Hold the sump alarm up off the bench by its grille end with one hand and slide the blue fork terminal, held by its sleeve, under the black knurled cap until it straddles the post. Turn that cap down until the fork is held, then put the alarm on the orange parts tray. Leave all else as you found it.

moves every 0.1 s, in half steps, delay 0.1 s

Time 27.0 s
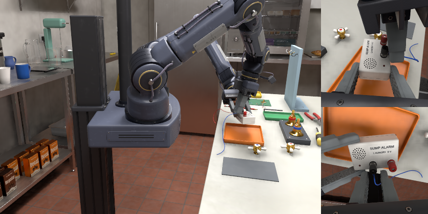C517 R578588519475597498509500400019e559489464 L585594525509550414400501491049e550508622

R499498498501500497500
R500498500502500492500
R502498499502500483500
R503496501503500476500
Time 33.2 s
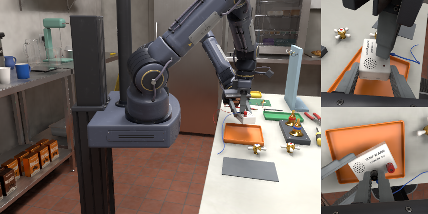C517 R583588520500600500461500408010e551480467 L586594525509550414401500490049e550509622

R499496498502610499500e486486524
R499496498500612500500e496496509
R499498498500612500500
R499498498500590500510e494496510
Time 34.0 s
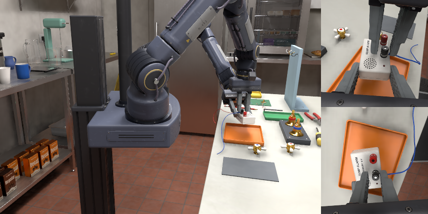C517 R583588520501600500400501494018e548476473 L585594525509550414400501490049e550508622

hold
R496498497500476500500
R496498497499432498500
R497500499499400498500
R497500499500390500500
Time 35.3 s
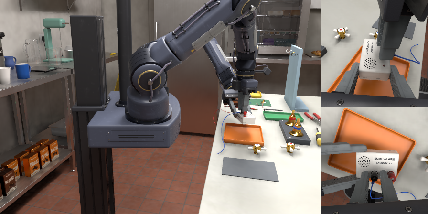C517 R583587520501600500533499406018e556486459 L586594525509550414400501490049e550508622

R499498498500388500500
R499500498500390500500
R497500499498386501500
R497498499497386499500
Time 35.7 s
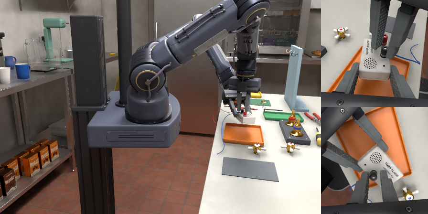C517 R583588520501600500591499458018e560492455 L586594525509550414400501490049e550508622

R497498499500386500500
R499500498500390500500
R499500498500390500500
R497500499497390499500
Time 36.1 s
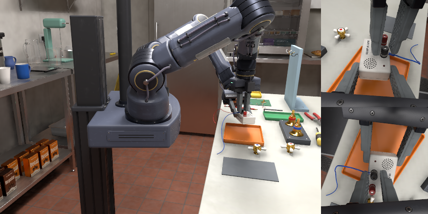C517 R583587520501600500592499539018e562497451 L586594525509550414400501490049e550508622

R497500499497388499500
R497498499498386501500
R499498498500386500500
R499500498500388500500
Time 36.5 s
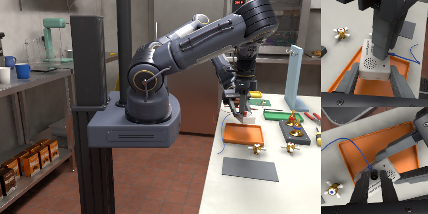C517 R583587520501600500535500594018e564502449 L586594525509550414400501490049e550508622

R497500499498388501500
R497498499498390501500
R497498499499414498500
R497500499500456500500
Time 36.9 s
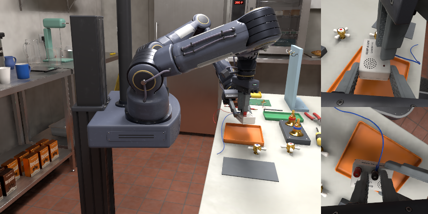C517 R583587520501600500456500590018e566507446 L586594525509550414400501490049e550508622

hold
R500498500500500500500
R499498498499502498489
hold
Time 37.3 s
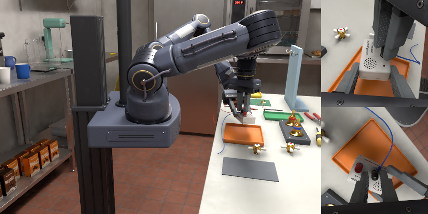C517 R583588520500600500439500579018e566509446 L586594525509550414400501490049e550508622

R497498499
hold
hold
hold
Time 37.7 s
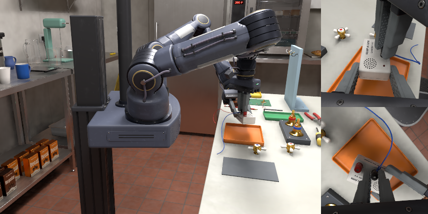C517 R583587520501600500440501580011e566508446 L586594525509550414400501490049e550508622

hold
R499498498500500500497
R499498498500500500497
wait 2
R499500498502546499500
R499500498502592499500e497490502
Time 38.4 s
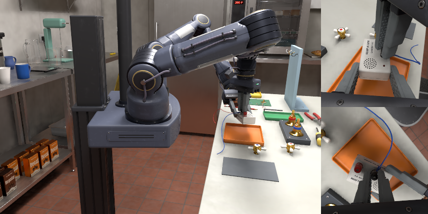C517 R583588520501600500442501581010e566508446 L586594525509550414400501490049e550508622

R497498499502614499500
R497498499500616500500
R497498499502616499500
R499498498502616499500
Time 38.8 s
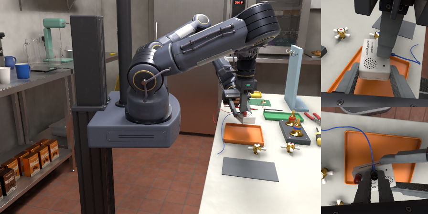C517 R583588520501600500519500598010e565504448 L586594525509550414400501490049e550508622

R499498498502614499500
R499498498502614499500
R498498501502614499500
R497498499502612499500
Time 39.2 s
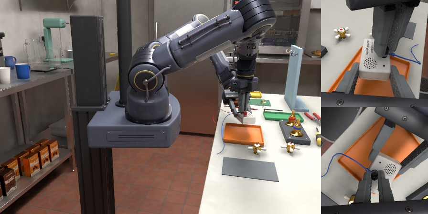C517 R583588520501600500585499552010e563498450 L586594525509550414400501490049e550508622

R498498501502614499500
R499498498502614499500
R500498500502614499500
R499498498502616499500
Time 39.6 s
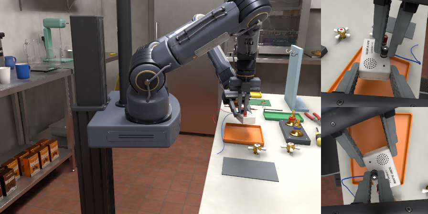C517 R583588520501600500596499473010e560493454 L586594525509550414401501490049e550508622

R500498500502616499500
R499498498502614499500
R500498500502612499500
R499498498502614499500
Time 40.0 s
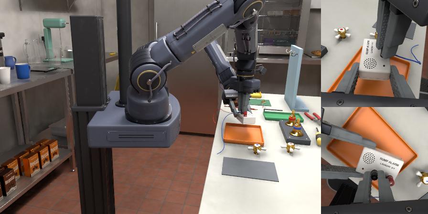C517 R583588520500600500545500411010e557487458 L586594525509550414401501490049e550508622

R499498498500614500500
R499498498500612500500
R499498498499614498500
R499498498499614498500
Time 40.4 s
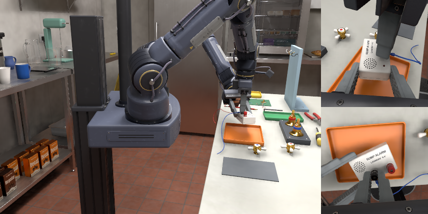C517 R583588520500600500465500406011e554482464 L586594525509550414400501490049e550508622

R497498499502604499500
R500498500502596499500
R500498500502580499500
R498498501500564500500
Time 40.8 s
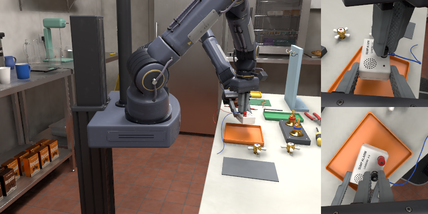C517 R583588520501600500411501454011e550478469 L586594526509550414400501491049e550508622

R497498499502558499500
R498498501502552499500
R499498498502534499500
R500498500500512500500
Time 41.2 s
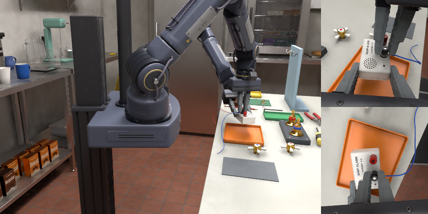C517 R583588520501600500400501492011e548476473 L586594526509550414400501490049e550508622

hold
hold
R499498498502500499510
hold
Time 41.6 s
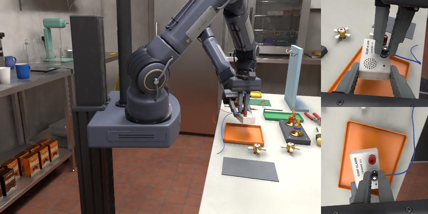C517 R583588520501600500400501494010e548476473 L586594526509550414400501490049e550508622

hold
hold
R497496499
R497484499
R496468497
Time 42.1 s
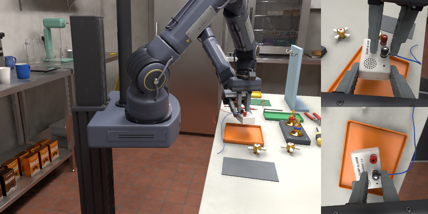C517 R583587520501600500400501494020e548476473 L585594525509550414400501490049e550508622

R494452485
R489444467
R482452439 L498506501
R477468417 L498516501500502500500
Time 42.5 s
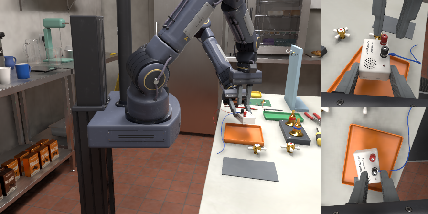C517 R582578517501600500400501494020e543472468 L586594525509550414400501490049e550508622

R474478404 L499526503e509528504
R472478404 L497530504500502500500e508532507
R473478410 L498532505500502500500
R475480413 L498532505
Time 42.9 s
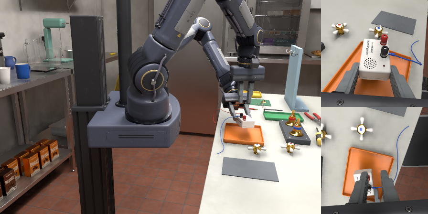C517 R577573499501600501400501494020e532466455 L586599526507550414400501492049e552513623

R479484429 L498528505500502500500
R484488447498500501500 L498520505
R491492471 L498510501
hold
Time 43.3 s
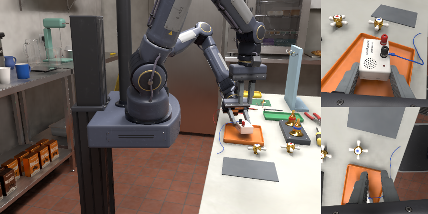C517 R573569484501600501400501494020e522463447 L586605527506550414400500493049e553518623

hold
hold
L497500499
L497504499
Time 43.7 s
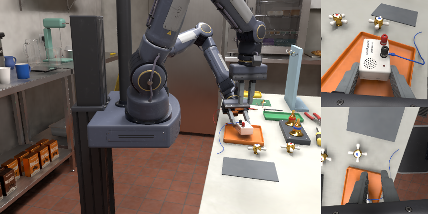C517 R573569482501600500400501494020e521463446 L586606527506550414400501493049e554519623

L498508501
L498510501
L498510501
L498512501
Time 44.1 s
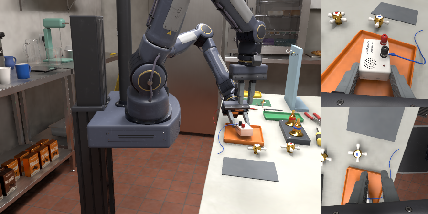C517 R573569482501600500400501494020e521463446 L586607527506550414400500493049e554520623

L497510499
L497506499
L499504498
L500504500
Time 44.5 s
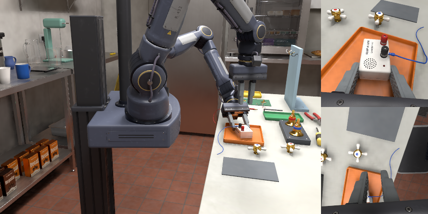C517 R573569482501600500400501494020e521463446 L585609527506550414400501493049e554522623

L497504499
L498504501
L497498499
hold
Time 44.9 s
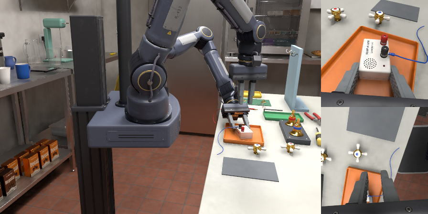C517 R573569482501600500400501494020e521463446 L586610527506550414400501493049e555523623

hold
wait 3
L498500501500500500523
hold
hold
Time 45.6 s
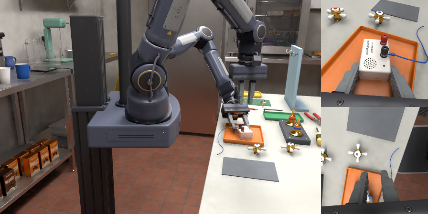C517 R573569482501600500400501494020e521463446 L586610527506550414400500493049e555523623

hold
hold
hold
L498496501
L497492511
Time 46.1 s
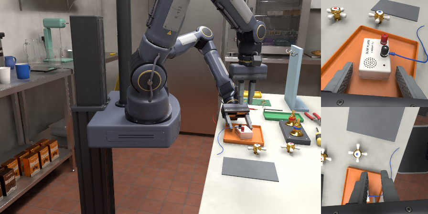C517 R573569482501600500400501494020e521463446 L586610527506550414400500493072e555523623

L497488527
L496472541
L494456551
L495436544
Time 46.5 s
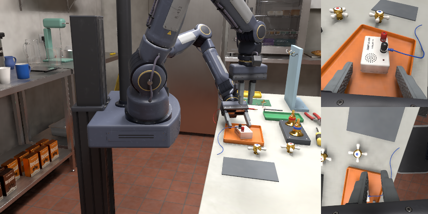C517 R573569482501600500400501494020e521463446 L585607533506550414400500493072e552519625

L496426534
L497432520
L498452513
L497472506500502500500
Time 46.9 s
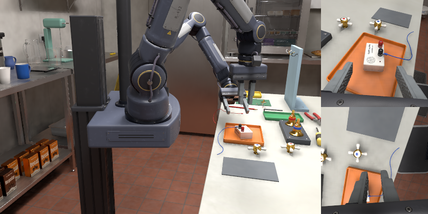C517 R573569482501600500400501494020e521463446 L585594540507550414400500493072e544505626

hold
hold
hold
hold
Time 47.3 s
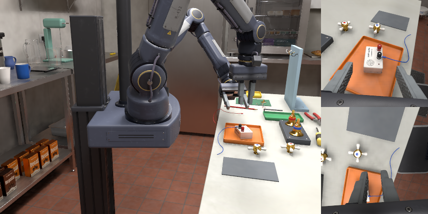C517 R573569482501600500400501494020e521463446 L584591541506550414400500493072e543502626

hold
hold
hold
hold
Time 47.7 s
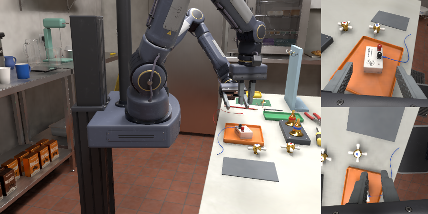C517 R573569482501600500400501494020e521463446 L584591541506550414400500493072e543502626

hold
hold
hold
hold
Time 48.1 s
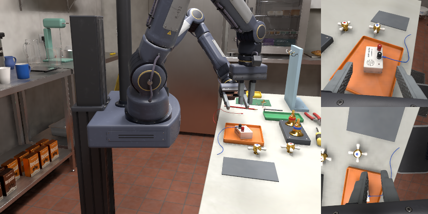C517 R573569482501600500400501494020e521463446 L584591541506550414400500493072e543502626

done
